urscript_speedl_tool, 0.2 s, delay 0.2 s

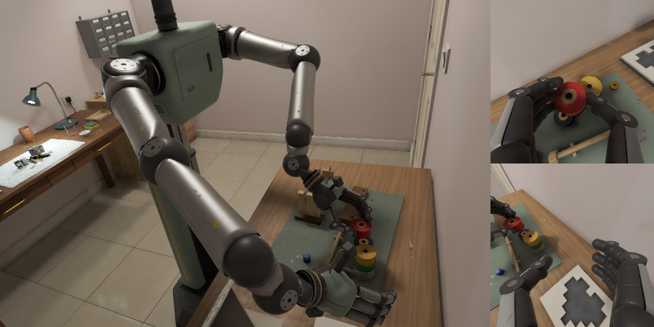R 157 566 423, 74 57 35, 45 -4 -89, 62, tips 0 -41 145, 23 39 147, 0 39 146, -23 39 146. L 215 628 673, 60 57 -56, -77 24 -59, 42, tips 0 29 145, 23 -22 145, 0 -30 146, -23 -31 146. Base. Camera 762, -7 51 86, 99 15 0

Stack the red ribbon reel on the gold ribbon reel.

speedl(in_tool([0.000, 0.002, 0.001, 0.00, 0.00, 0.00]), a=5) # right
rq_move(129) # right
set_thumb([0.000, 0.000, 0.000]) # right
set_index([0.000, 0.000, 0.000]) # right
set_middle([0.000, 0.000, 0.000]) # right
set_ring([0.000, 0.000, 0.000]) # right
speedl(in_tool([0.001, 0.003, 0.003, 0.00, 0.00, 0.00]), a=5) # left
rq_move(201) # left
set_thumb([0.000, 0.000, 0.000]) # left
set_index([0.000, 0.000, 0.000]) # left
set_middle([0.000, 0.000, 0.000]) # left
set_ring([0.000, 0.000, 0.000]) # left
set_base([0.000, 0.000, 0.00])
